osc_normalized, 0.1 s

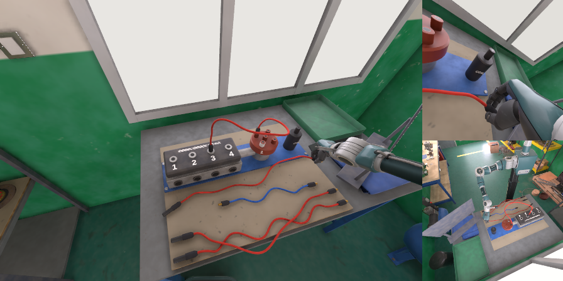R 562 -466 90, 5 -4 -100, 97 -25 6, 13, tips 14 31 125, 23 59 126, 6 59 125, -10 40 58, -21 40 53. Base. Camera 132 -7 681, 67 0 -74, -1 -100 0

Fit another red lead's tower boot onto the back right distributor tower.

[0.002, 0.041, 0.083, 0.113, -0.039, -0.011, 1.00, 0.000, 0.000, 0.000, 0.000, 0.000, 0.000, 0.000, 0.000, 0.000, -0.006, 0.006, -0.008, -0.002, 0.007, -0.012, 0.000, 0.000, 0.000]
